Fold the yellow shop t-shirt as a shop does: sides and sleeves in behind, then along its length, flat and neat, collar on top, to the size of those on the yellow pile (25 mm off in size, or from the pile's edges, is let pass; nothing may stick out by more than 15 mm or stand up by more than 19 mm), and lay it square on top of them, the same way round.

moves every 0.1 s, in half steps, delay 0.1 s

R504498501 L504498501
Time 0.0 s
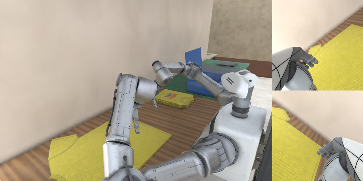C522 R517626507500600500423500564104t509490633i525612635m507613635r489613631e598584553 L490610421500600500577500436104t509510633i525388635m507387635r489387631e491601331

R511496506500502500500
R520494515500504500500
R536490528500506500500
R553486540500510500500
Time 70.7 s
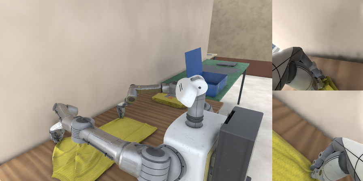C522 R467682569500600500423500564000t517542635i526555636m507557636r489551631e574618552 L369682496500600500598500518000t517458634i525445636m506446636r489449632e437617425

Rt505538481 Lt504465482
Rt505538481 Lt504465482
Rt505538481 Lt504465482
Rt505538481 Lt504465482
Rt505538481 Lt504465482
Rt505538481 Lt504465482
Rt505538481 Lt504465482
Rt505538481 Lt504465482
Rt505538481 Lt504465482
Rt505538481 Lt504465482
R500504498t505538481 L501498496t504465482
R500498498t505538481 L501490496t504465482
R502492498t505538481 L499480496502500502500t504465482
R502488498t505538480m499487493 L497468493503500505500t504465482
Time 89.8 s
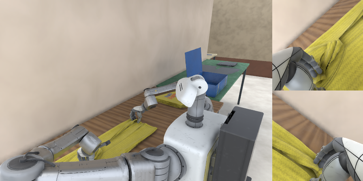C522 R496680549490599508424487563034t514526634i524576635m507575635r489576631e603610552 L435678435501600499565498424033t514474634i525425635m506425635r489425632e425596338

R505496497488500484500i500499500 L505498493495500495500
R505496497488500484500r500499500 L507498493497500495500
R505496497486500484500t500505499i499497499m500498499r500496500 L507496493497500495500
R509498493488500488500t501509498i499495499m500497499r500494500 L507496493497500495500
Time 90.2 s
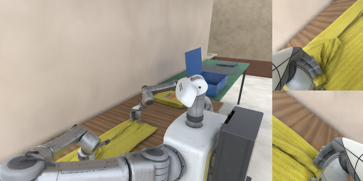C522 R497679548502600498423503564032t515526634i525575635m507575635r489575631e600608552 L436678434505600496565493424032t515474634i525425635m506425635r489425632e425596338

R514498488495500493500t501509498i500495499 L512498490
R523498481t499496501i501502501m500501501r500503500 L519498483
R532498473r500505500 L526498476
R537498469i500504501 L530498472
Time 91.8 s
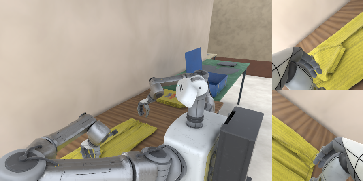C522 R512660536501600499423502564032t515527634i525575636m507575635r489575631e613597547 L444659426502600498574498433032t515474634i525425635m506425635r489425632e430587331

R498464500502500502500 L484470512502494502500
R500476500 L489480508502496502500
hold
hold
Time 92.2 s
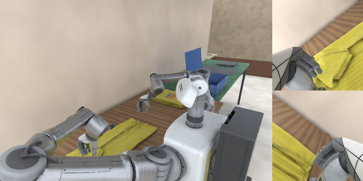C522 R511653536500600500423500564032t515527634i525575636m507575635r489575631e614595546 L441653429500600500577499436032t515474634i525425635m506425635r489425632e430585332

hold
R491498505500502500500t500498500i500502500m500502500r500502500 L513500510t500501500i500498500m500498500r500498500
R482498513500504500500 L527500524
R468502522500508500500 L542500543500504500500
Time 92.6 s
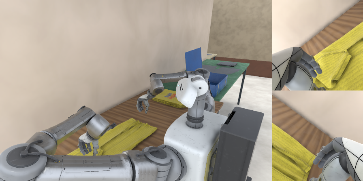C522 R510653537500600500424500565034t514526634i525576636m507576635r489576631e613595547 L443653430500600500577500436034t515474634i525424635m506424635r489424632e430585333

R461504529500512500500 L554498557t500501500e477486598
R457506532502514500500 L561498564500504500500e481484614
R459508530502514502500 L565498566500506502500e486488619
R462510527502514502500 L567500567e492490620
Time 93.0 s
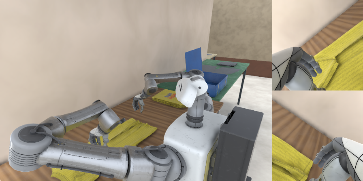C522 R502654543501600500429501570035t514525634i525577636m507577635r489577631e605597549 L452653441500600500575500434035t514475634i525424635m506423635r489423632e425582353

R464510525502514500500 L567500565500504500500
R466512521500514500500 L565500564502506500500
R471516520500514500500 L563500564502506500500
R476518515502512500500 L564500562500506498500
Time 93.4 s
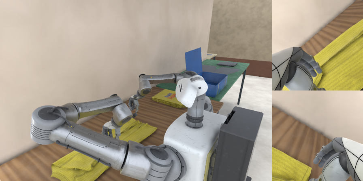C522 R494657549500600499437501577036t514525634i525577636m507577635r489577631e595599551 L466654456499600499573500431036t514475634i525424635m506423635r489423632e426580379

R478520511502508500500 L564500562500504498500
R482528509 L562502562502504500500
R484536510502502502500 L560502561502506500500e539498589
R487542508 L560502561
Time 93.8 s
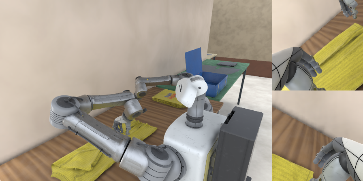C522 R489662552501600500442501581036t514525634i525577636m507577635r489577631e589602552 L480654470500600499570500429036t514475634i525424635m506423635r489423632e432580401

R488544502 L560502560502504500500
R492536501500500500500 L560502560502506500500
R496524499 L560502560502506498500
R498510498 L558502557502506498500
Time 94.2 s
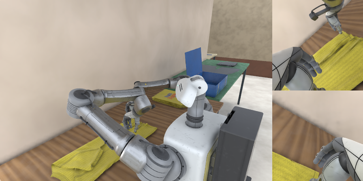C522 R487672554500600500442500582036t514525634i525577636m507577635r489577631e586607552 L494655485499600499567500426036t514475634i525424635m506423635r489423632e441580418

L558502557
L558504557502504500500
L558508557
L556518557
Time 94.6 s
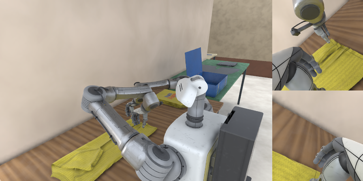C522 R486673554500600500442500582036t514525634i525577636m507577635r489577631e586608552 L505656497500600499565500424036t514475634i525424635m506423635r489423632e452582432

L555528555
L555538555
L553544552
L551548550
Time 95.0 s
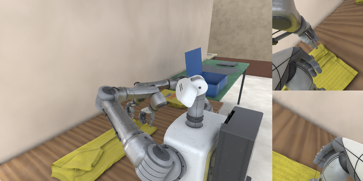C522 R486673554500600500442500582036t514525634i525577636m507577635r489577631e586608552 L518662510500600499565500424036t514475634i525423635m506423635r489423632e465587444

L546546547
L535538536
L523526522
L511512510
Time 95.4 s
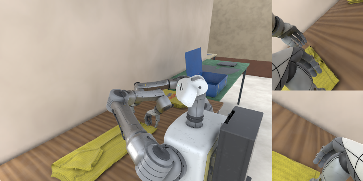C522 R486673554500600500442500582036t514525634i525577636m507577635r489577631e586608552 L528672520500600499565500424036t514475634i525423635m506423635r489423632e476594453

hold
hold
hold
hold
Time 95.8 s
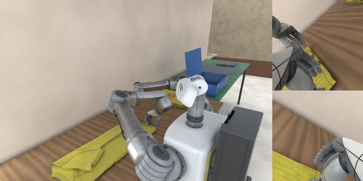C522 R486673554500600500442500582036t514525634i525577636m507577635r489577631e586608552 L529674522500600500565500424036t514475634i525423635m506423635r489423632e478596454

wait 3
R502506498498496498500 L498504498502500502500
R504516501498494498500 L496512499505498505500
R506520503496492497500 L498518502505498505500
R506518503496492497500 L498518502505496505500
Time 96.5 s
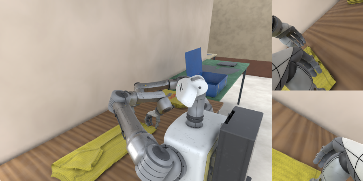C522 R487675554501600499440501580036t514525634i525577636m507577635r489577631e586609552 L528675522498600502565502424036t514475634i525423635m506423635r489423632e478596454

R506516501496492497500 L496516499507496505500
R504516501496492497500 L496516499507498505500
R504518499 L498518498e503526507
R500518498 L500518498e495530503
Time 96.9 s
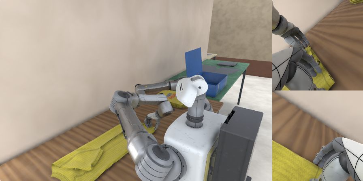C522 R488679555503600496436505576036t514525634i525577636m507577635r489577631e587610553 L528679523495600506567508426036t514475634i525423635m506423635r489423632e480598455

R500512498 L500514498e499524504
R500506498 L500508498e500514502
hold
R500504498
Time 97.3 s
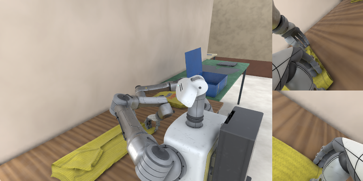C522 R488682555503600496435505576036t514525634i525577635m507577635r489577631e587612553 L528682523494600506567508426035t514475634i525424635m506423635r489423632e480602456

hold
hold
R503504496t501504500i500497500m500496500r500496500 L498504500502498502500t500498500i500503500m500503500r500504500
R503504494498500498500t501505500i500495500m500495500r500495500 L496504501503498505500t501496500i500504500m500504500r500506500
R503504492m500495500r500495500 L495506503505500505500i500504500m500504500
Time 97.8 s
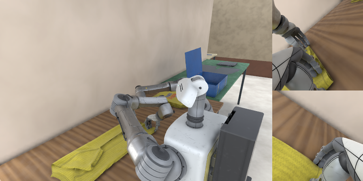C522 R488682555503600496435505576033t515526634i525576636m507575635r489575631e587612553 L528682523494600507567509426034t514475634i525425635m506425635r489425632e480602456

R503504492496500497500t501504500i500495500m500495500r500495500 L493506503505500505500i500504500m500504500r500506500
R505504495t501504500i500495500m500495500r500495500 L493506505505500505500t501495500i500504500m500504500r500506500e502512502
R505504495498500498500t501504500i500495500m500495500r500495500e496496499 L493508505505500505500t501495500i500504500m500504500r500506500e498518502
R505504493497500495500t501504500i500494500m500495500r500495500 L493508503505500505500t501495500i500504500m500504500r500506500e499524504
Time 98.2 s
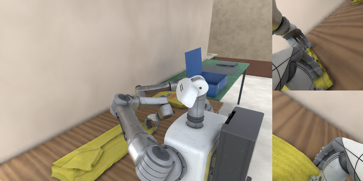C522 R489682554504600494435508576023t515530634i525571636m507568636r489569631e588612553 L527681524492599509567513427029t514475634i525430635m506430635r489433632e480602456

R505504493t501504500i500494500m500495500r500495500 L493508505507500507500t501493500i500504500m500504500r500506500e498522502
R505504495t501504501i500494500m500494500r500495500 L493508505i500504500m500505500r500506500
R505504493t501504500i500493499m500494499r500495500 L493508505t501493500i500504500m500505500r500506500
R505502493t501505500i500493499m500494499r500495500 L493508505t501492500i500505500m500505500r500506500
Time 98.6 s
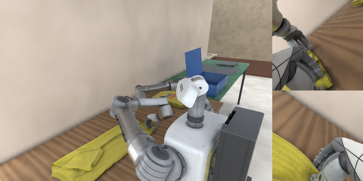C522 R490682553506600493435510576013t516535635i525565636m507563636r489562631e587611553 L526681525490599512566516427022t515473635i525435635m506435635r489440632e479605456

R505502493t501506500i500493500m500494500r500495500 L493508505i500505500m500505500r500506499
Rm500494500r500495500 Lt501492499i500505500m500505500r500506499
Rt501507499i499492499m500493499r500494500 Lt501491499i500505500m500505500
Rt500502499i499491498m499492498r500494500 Li500505500m500505500r500502500
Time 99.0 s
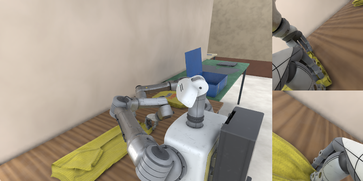C522 R490682552506600492435510576006t516537635i526560637m507559637r489556632e588611553 L525681526489599512566516427010t516467635i525440636m506441635r489447631e479605456

Rt501511497i498492497m499494497 Lt501493500i500506500m500505500
Rt503526491i497486494m499491495 Lt501493500i500506499m500506500
Rt505538483i495481490m499489493 Lt501492499i499506498m500506499
Rt505540481i495479490m499488493 Lt501493498i499502499m500503498
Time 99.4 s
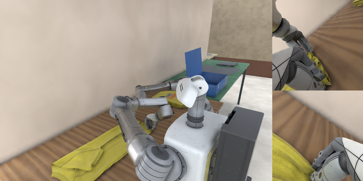C522 R490682552506599492435510576003t516537635i526557636m507556636r489552632e588611553 L525681526489599512566517427003t516464636i526446636m506445637r489448631e479605456

Rt505540481 Lt502480494i497509497m500507496
Rt505539481m499487493 Lt504467487i496516493m499510494
Rt505539481 Lt505460481i494521490m499513493
Rt505539481 Lt505461481
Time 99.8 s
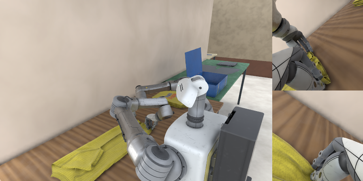C522 R490682552506599492435510576002t516538635i526557636m507557636r489553632e588611553 L525681526489599512566517427000t516462635i520446635m506446636r489449631e479605456

Rt505539482 Lt505461481
R500498498t505539482 L498500498t505461482
R498486498t505539481 L499488494t505461481
R493470495502500500500t505539481i494478490 L496472489498500500500t505461481m496513493
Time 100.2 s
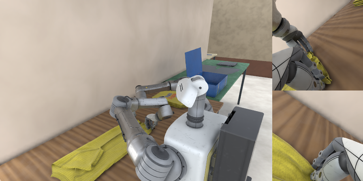C522 R490682552506599492435510576002t517539635i526557636m507557636r489553632e588610553 L525681526489599512566517427000t517461635i526447635m509445636r489449631e479605456

R487450490504500503500t505539481 L492452483496498497500t505461481m496514493
R482440483504500503500t505539482m499486493 L488442474497496495500t505461481
R475436478504500503500t505539481 L482438469497496495500t505461481
R470438473504500503500t505540481 L477440466496496497500t505462481
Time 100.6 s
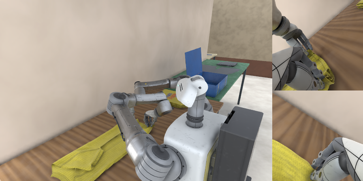C522 R488673551505600494435508576002t516539635i526556636m507557637r489553632e586607552 L523673523490599510568514428000t517460635i526447635m507446636r489449631e476599454

R468440469t505540481 L475442464496494497500t505462481
R467442467502500502500t505540481 L473444462496494497500t505462481
R467444467t505540481 L471444461496494497500t505462481e466474473
R467446465502500500500t505540481 L469446461498492500500t505462481e466478473
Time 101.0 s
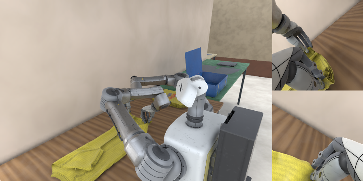C522 R481660545503600495435506576002t516539635i526556636m507557637r489553632e580602551 L518661515492599508570511430000t517460635i526447635m506446636r489449631e469590448

R467448461502500500500t505540481 L470448459498492500500t505462481e468476471
R467450461502500502500t505540481 L470452459498494500500t505462481
R467454461t505540481 L470456459498494500500t505462481
R471460465t505540481 L473462464498494500500t505462481
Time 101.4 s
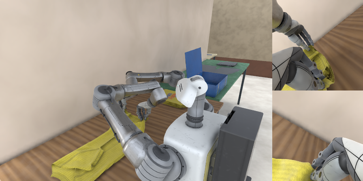C522 R473648537502600497435504576002t516539635i526556636m507557637r489553632e571597549 L510649506493600507574510434000t517460635i526447635m506446636r489449631e462584441

R478470470502500500500t505540481 L480470473498494498500t505462481
R487482482t505540481 L489482482t505462481
R495492491t505540481 L495492491t505462481
Rt505540481 Lt505462481
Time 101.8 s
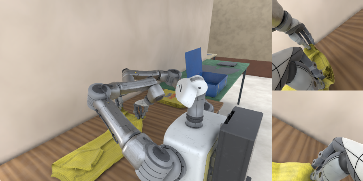C522 R469643532502600498435503576002t516539635i526556636m507557637r489553632e565594547 L506643501494600506577509436000t517460635i526447635m506446636r489449631e457580436

Rt505540481 Lt505462481
Rt505540481 Lt505462481
Rt505540481 Lt505462481
Rt505540481 Lt505462481
R499498496t505540481 Lt505462481
Rt505540481 Lt505462481
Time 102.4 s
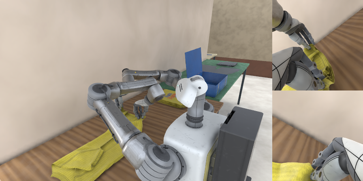C522 R469643532502600497435503576002t516539635i526556636m507557637r489553632e565594547 L506643501493600505577508436000t517460635i526447635m506446636r489449631e457580436

R499498496t505540481 Lt505462481
Rt505540481 Lt505462481
Rt505540481 Lt505462481
Rt505540481 Lt505462481
Rt505540481 L501498496t505462481
R493490491500498500500t505540481 L496490487500498500500t505462481
R482480483500496502500t505540481 L489480476500496500500t505462481
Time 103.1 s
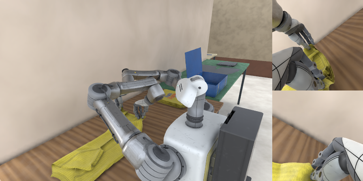C522 R468643532502600497435503576002t516539635i526556636m507557637r489553632e564594547 L506643501493600505577508436000t517460635i526447635m506446636r489449631e457580436

R468468469502492502500t505540481 L480468461498494500500t505462481e485466467
R456456459504490503500t505540481 L472458445498492498500t505462481e481448451
R447452450504488503500t505540481 L465452436498490498500t505462482
R441454447504486503500t505540481 L462454432496488497500t505462482e469462439
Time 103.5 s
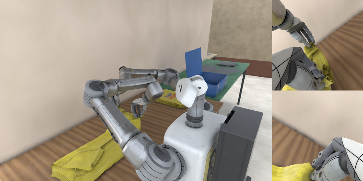C522 R462637526501600498431502573002t517539635i526556636m507557637r489553632e558591544 L502637494494600504579507439000t517460635i526447635m506446636r489449631e454573429

R440462444502486502500t505540481 L458460431497488495500t505462481e472454429
R440464442502484502500t505540481 L456464429497486495500t505462481e469464427
R442468443502484502500t505540481 L456470429495486495500t505462481e464482430
R444474443500484502500t505540481 L457474433495488495500t505462482
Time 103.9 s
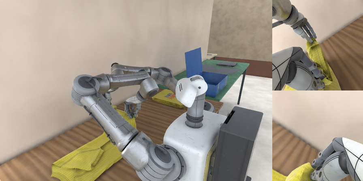C522 R449629515501600500424500565002t516539635i526556636m507557637r489553632e546587538 L493629479497600503585504447000t517459635i526447635m506446636r489449631e448564415

R454480453500488502500t505540481 L464480446497492495500t505462482
R469488465500492502500t505540481 L474486460496494497500t505462482
R485494482500494502500t505540481 L487494478t505462481m499513493
Rt505540481 L499498494498498500500t505462481
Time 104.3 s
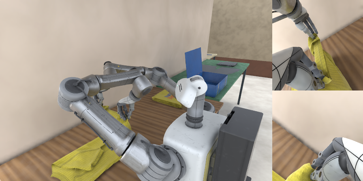C522 R439625506500600500419500558001t517539635i526556636m507557637r489553632e536586531 L486625468500600501588501452000t517459635i526447636m506446636r489449631e442563402

Rt505540481 Lt505462481
Rt505540481 Lt505462481
Rt505540481 Lt505462481
Rt505540481 Lt505462481
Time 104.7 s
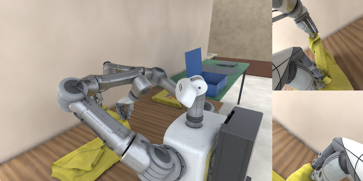C522 R438624504500600500418500557001t517539635i526556636m507557637r489553632e536586531 L485625467500600500589500454000t517459635i526446636m507446636r489449631e441563401

Rt505540481 Lt505462481
R502496500t505540481 L502498498t505462481
Rt505540481 Lt505462481
Rt505540481 Lt505462481
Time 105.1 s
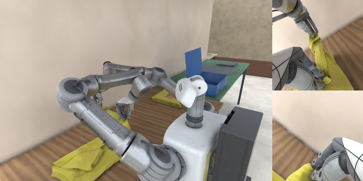C522 R438624504500600500418500557001t517539635i526556636m507557637r489553632e536586531 L485625467500600500589500454000t517459635i526446636m507446636r489449631e441563401

R502498498t505540481 Lt505462481
Rt505540481 Lt505462481
Rt505540481 Lt505462481
R500500498t505540481 L502500498t505462481
Rt505540481e496494501 Lt505462481e495496503
R502500498t505540481e495486503 Lt505462481e493488509
Rt505540481e497484506 Lt505462481e492484511
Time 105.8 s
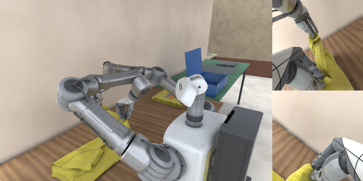C522 R438624505500600500418500557001t517539635i526556636m507557637r489553632e536585531 L485625467500600500589500454000t517459635i526446636m507446636r489449631e441562402

R502500498t505540481e495488505 Lt505462481e492486511
Rt505540481e495488503 Lt505462481e493488509
R500496498t505540481e496490501 L500498498t505462481e493492507
Rt505540481 Lt505462481e495496503
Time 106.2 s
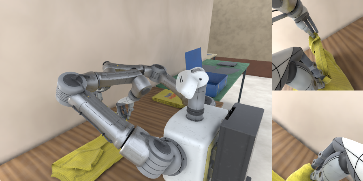C522 R438624505500600500418500557001t517539635i526556636m507557637r489553632e536581533 L485625467500600500589500454000t517459635i526446636m507446636r489449631e440558404

Rt505540481 Lt505462481
Rt505540481 Lt505462481
Rt505540481 Lt505462481
Rt505540481 Lt505462481
Rt505540481 Lt505462481
Rt505540481 Lt505462481
Rt505540481 Lt505462481
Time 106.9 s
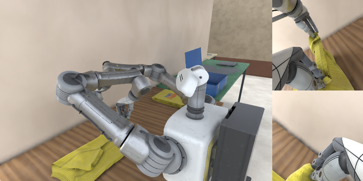C522 R438624504500600500418500557001t517539635i526556636m507557637r489553632e536580533 L485625467500600500589500454000t517459635i526446636m507446636r489449631e440557405

Rt505540481 Lt505462481
R502498500t505540481 Lt505462481 B500500501
R504498503t505540481 L504498499t505462481 B500499502
R506498503500502500500t505540481 L504498501500502500500t505462481 B500499503
R505498505t505540481 Lt505462481 B500498504
R505498505500502500500t505540481 L504498501500502500500t505462481 B499497506
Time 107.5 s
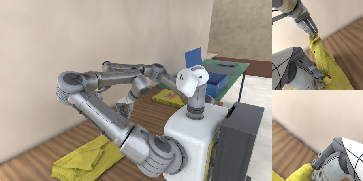C522 R438624505500600500418500557001t517539635i526556636m507557637r489553632e536580533 L485625467500600500589500454000t517459635i526446636m507446636r489449631e440557404

R507498507500502500500t505540481 L506498503500504500500t505462481 B499497507
R511498508502504500500t505540481 L506498503t505462481 B500497508
R511498510502504500500t505540481 L504498503500504500500t505462481 B500496509
R508498511500504500500t505540481 L503500505500504500500t505462481 B499496510
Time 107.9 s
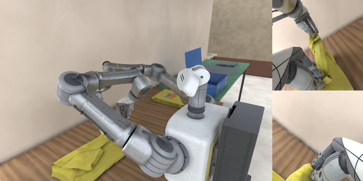C522 R439624505500600500418500557001t517539635i526556636m507557637r489553632e535580534 L485624467500600500589500454000t517459635i526446636m507446636r489449631e441557403

R510498514500504500500t505540481 L507500505500504500500t505462481 B499495511
R512496512500504500500t505540481 L508498503500506500500t505462481 B499495513
R514498514500504500500t505540481 L507498505500506500500t505462481 B499494514
R514498516500506500500t505540481 L505498507500506500500t505462481 B499494514
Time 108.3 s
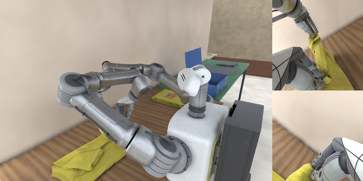C522 R438624504500600500418500557001t517539635i526556636m507557637r489553632e534580536 L485625467500600500588500453000t517459635i526446636m507446636r489449631e443558401

R513498518500506500500t505540481 L507498507500506500500t505462481 B499493515
R515498518500506500500t505540481 L509498509500506500500t505462481 B499493516
R517498519500506500500t505540481 L509498509502508500500t505462481 B499493517
R517496521500508500500t505540481 L507498509502508500500t505462481 B499493518
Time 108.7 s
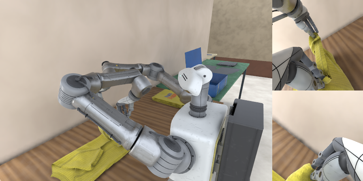C522 R438624505500600500418500557001t517539635i526556636m507557637r489553632e533580538 L485625467500600499589500454000t517459635i526446636m507446636r489449631e445558398

R517496521500508500500t505540481 L507498507500508500500t505462481 B499492519
R517498523502508500500t505540481 L509498509500508500500t505462481 B499491520
R518498525502508500500t505540481 L508500511500508500500t505462481 B499491521
R520498525500508500500t505540481 L508500511500508498500t505462481 B499491521
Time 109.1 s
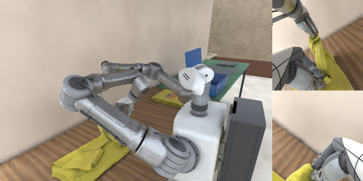C522 R438624505500600500418500557001t517539635i526556636m507557637r489553632e531579541 L485624467499600500588500453000t517459635i526446636m507446636r489449631e448558395

R520498525500508500500t505540481 L509498509500508498500t505462481 B498491522
R518498525500508500500t505540481 L509498509500508500500t505462481 B498491523
R521496523500508500500t505540481 L511498510500510500500t505462481 B499490523
R522496526500510500500t505540481 L510498512502510500500t505462481 B499490523
